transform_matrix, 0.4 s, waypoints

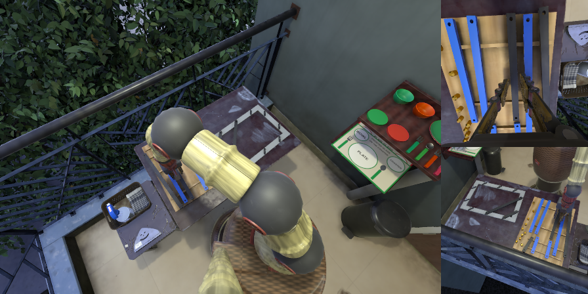R 315 469 691, 0 0 -100, -63 77 0, 28. Base. Camera 36 206 1681, 43 4 -90, 10 -99 1
matrix: -0.775 -0.632 0.005 0.315 -0.632 0.775 -0.002 0.469 -0.002 -0.005 -1.000 0.691; gripper: 0.028
base: 0.000 0.000 0.000

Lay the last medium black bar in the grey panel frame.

matrix: -0.776 -0.631 0.001 0.315 -0.631 0.776 0.001 0.468 -0.001 0.000 -1.000 0.667
